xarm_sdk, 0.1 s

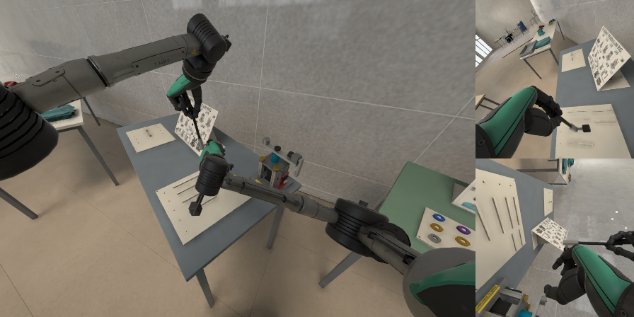R 530 -62 1033, 54 -61 -59, 78 62 8, 21, tips 15 21 124, 15 72 126, 7 44 74, -10 40 66, -22 39 59. L 611 18 1175, 13 -10 -99, -60 -80 0, 0, tips 16 -43 123, 24 -55 125, 6 -51 124, -10 -43 56, -22 -42 51. Base. Head -12 34. Camera 116 -18 1373, 77 -17 -62, -20 -98 1
right.set_servo_cartesian([529.8, -62.1, 1033.1, 172.7, 53.7, 122.4])
right.set_gripper_position(189)
right.move_thumb(15.3, 21.2, 124.5)
right.move_index(15.5, 71.7, 125.8)
right.move_middle(6.7, 43.5, 74.4)
right.move_ring(-9.8, 40.1, 65.6)
right.move_little(-21.6, 39.3, 59.3)
left.set_servo_cartesian([610.7, 18.0, 1175.0, -180.0, -9.4, -37.2])
left.set_gripper_position(0)
left.move_thumb(15.8, -43.0, 122.9)
left.move_index(24.0, -54.9, 125.5)
left.move_middle(5.6, -51.3, 123.7)
left.move_ring(-9.7, -43.4, 56.2)
left.move_little(-21.7, -41.8, 51.2)
base.move(0.0, 0.0, 0.0)
head.move(-11.6, 34.3)

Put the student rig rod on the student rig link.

right.set_servo_cartesian([536.4, -34.9, 1022.8, 173.1, 62.5, 122.2])
right.move_thumb(15.4, 21.2, 124.5)
right.move_index(15.4, 71.8, 125.7)
right.move_middle(6.6, 43.5, 74.5)
right.move_ring(-9.8, 40.3, 64.9)
right.move_little(-21.4, 39.3, 59.3)
left.set_servo_cartesian([610.7, 17.9, 1175.1, -180.0, -9.5, -37.2])
left.move_thumb(15.5, -47.6, 121.3)
left.move_index(22.4, -50.7, 124.3)
left.move_middle(6.5, -50.4, 123.3)
left.move_ring(-9.8, -43.6, 55.8)
left.move_little(-21.5, -41.4, 51.6)
base.move(0.1, 0.0, 0.0)
